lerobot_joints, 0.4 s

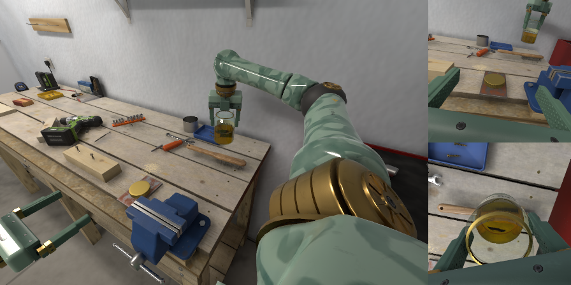R joints 133 89 -116 82 124 -117 97, 396 -637 173, 5 -10 -99, -91 -42 0, 80. L joints 93 4 -122 58 -127 -51 -119, 558 -151 127, -2 -99 -10, -100 2 -7, 110. Torso joints 310. Camera 121 -78 504, 41 -72 -56, -87 -50 0
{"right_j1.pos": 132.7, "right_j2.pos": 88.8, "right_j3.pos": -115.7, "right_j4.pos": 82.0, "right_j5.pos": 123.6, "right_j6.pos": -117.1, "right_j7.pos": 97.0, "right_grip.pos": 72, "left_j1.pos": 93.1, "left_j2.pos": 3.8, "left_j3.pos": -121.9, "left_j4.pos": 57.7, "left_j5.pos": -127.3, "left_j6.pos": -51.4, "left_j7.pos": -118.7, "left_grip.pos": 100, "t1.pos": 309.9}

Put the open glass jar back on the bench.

{"right_j1.pos": 129.5, "right_j2.pos": 87.7, "right_j3.pos": -113.1, "right_j4.pos": 61.8, "right_j5.pos": 120.9, "right_j6.pos": -114.2, "right_j7.pos": 75.9, "right_grip.pos": 63, "left_j1.pos": 93.1, "left_j2.pos": 3.8, "left_j3.pos": -121.9, "left_j4.pos": 57.8, "left_j5.pos": -127.3, "left_j6.pos": -51.4, "left_j7.pos": -118.8, "left_grip.pos": 100, "t1.pos": 310.0}
